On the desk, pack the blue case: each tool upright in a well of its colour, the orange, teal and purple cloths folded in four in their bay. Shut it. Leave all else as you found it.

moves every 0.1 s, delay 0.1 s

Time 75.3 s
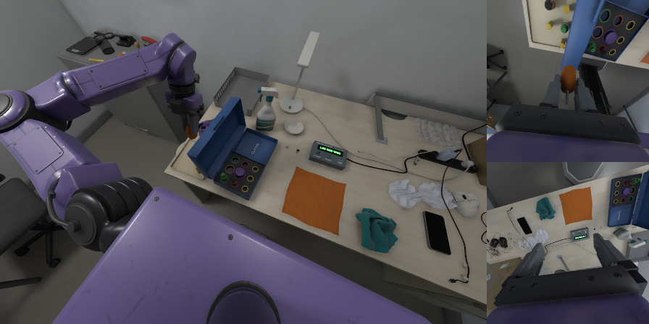C563 R601536291500600500409500542094e611522218 L457612337490597476591500459029e390566308 E525562

L533502491500524500500
L534502490500524500500
L533501490500524500500
L533501490500525500500
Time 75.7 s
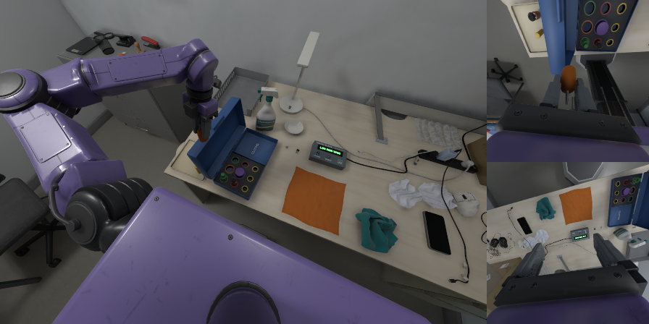C563 R601536291500600500409500542094e610522218 L468613335483597480577500437029e397560315 E525562

L533502490500525499500
L533503491500524499500
L532506492500524499500
L527514495500523500500
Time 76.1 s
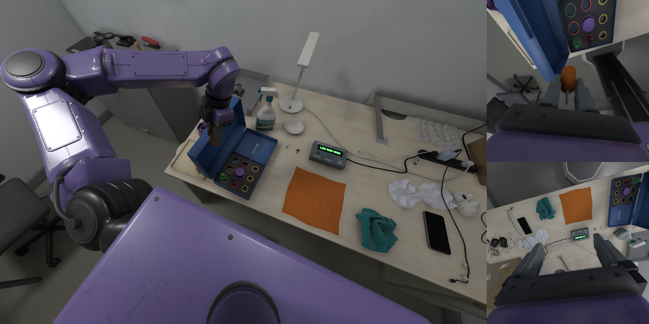C563 R601536291500600500409500542094e610522218 L478614331478597485557500418029e407555322 E525562

L521525499500522500500
L513541504500521500500
L507553508500520499500
L502561510500518499500
